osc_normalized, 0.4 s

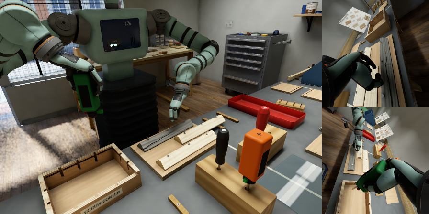R 428 -279 1082, -8 4 -100, 54 84 -1, 36, tips 22 16 104, 16 65 105, 3 64 105. L 413 36 871, 1 -1 -100, -55 84 -1, 7, tips 15 -25 90, 15 -54 92, 5 -36 62. Base. Camera 933 -387 1251, -75 51 -43, 58 81 -5

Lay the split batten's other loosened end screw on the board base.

[0.000, 0.000, 0.000, 0.000, 0.000, 0.000, 0.48, 0.000, 0.000, 0.000, 0.000, 0.000, 0.000, 0.000, 0.000, 0.000, -0.010, 0.256, -0.004, -0.002, 0.000, -0.082, 0.81, 0.000, 0.000, 0.000, 0.000, 0.000, 0.000, 0.000, 0.000, 0.000, 0.000, 0.000, 0.000]
